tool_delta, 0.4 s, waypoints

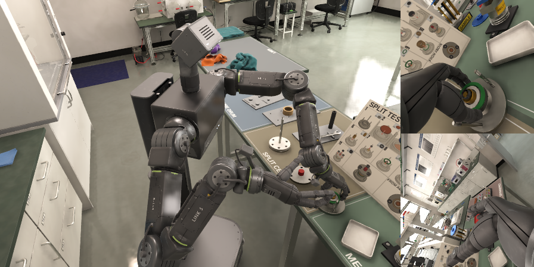R 216 443 404, 91 -5 40, 40 27 -88, 81, tips 13 -10 103, 18 89 104, 3 90 105, -11 90 102, -24 88 86. L 423 801 626, 0 100 0, -98 0 21, 50, tips 12 -7 104, 20 -70 105, 6 -70 105, -9 -36 47, -19 -35 43. Base. Camera 852, -5 60 80, 100 8 0

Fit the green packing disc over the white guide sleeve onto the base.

R500500500500500500500 L500500512500500499486t501489499i499505500m500506499r501501500l501501500 B500500500
